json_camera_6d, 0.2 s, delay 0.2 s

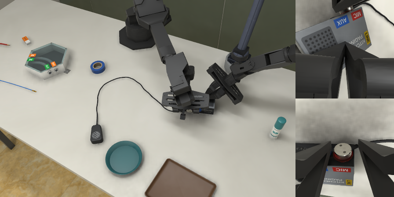R 144 42 930, 25 36 90, -96 -5 29, 35. L 203 -7 930, -59 46 67, -65 -76 -6, 0. Camera 786, -9 -62 -78
{"right": {"position": [0.144, 0.042, 0.930], "rotation": [-0.144, 0.931, -0.335, -0.957, -0.046, 0.285], "gripper": 0.035}, "left": {"position": [0.203, -0.007, 0.930], "rotation": [-0.479, 0.467, -0.744, -0.651, -0.757, -0.055], "gripper": 0.000}}

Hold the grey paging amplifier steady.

{"right": {"position": [0.146, 0.040, 0.927], "rotation": [-0.149, 0.930, -0.335, -0.958, -0.052, 0.281], "gripper": 0.011}, "left": {"position": [0.203, -0.007, 0.930], "rotation": [-0.479, 0.466, -0.744, -0.651, -0.757, -0.055], "gripper": 0.000}}
